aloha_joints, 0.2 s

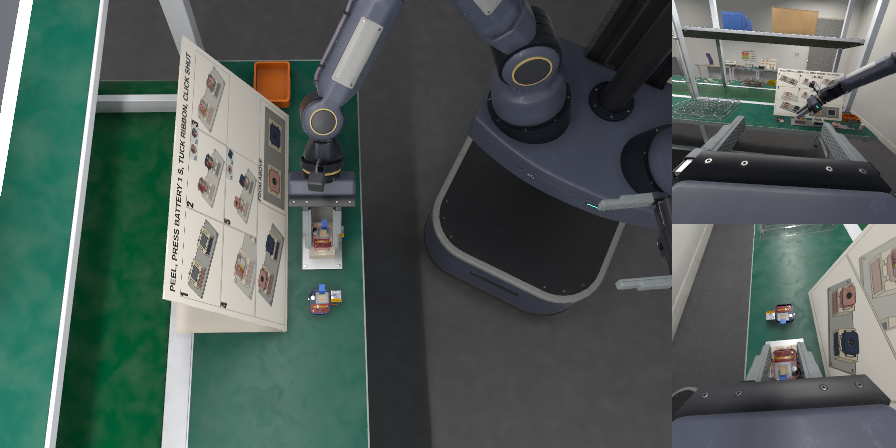R joints 56 23 31 103 25 27 94, 522 -365 54, 63 33 -71, 47 -88 0, 36. L joints -8 -3 -6 139 101 50 35, 379 44 237, 52 -85 -7, -85 -52 -2, 110. Torso joints 344. Base. Camera 827 -190 1134, -30 -15 -94, -46 89 1
[-0.132, -0.047, -0.096, 2.420, 1.762, 0.873, 0.607, 1.00, 0.977, 0.401, 0.533, 1.800, 0.436, 0.466, 1.649, 0.33, 0.344, 0.000, 0.000, 0.000]

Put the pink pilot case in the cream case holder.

[-0.132, -0.047, -0.097, 2.420, 1.762, 0.873, 0.606, 1.00, 0.973, 0.401, 0.531, 1.799, 0.435, 0.467, 1.652, 0.51, 0.344, 0.000, 0.000, 0.000]
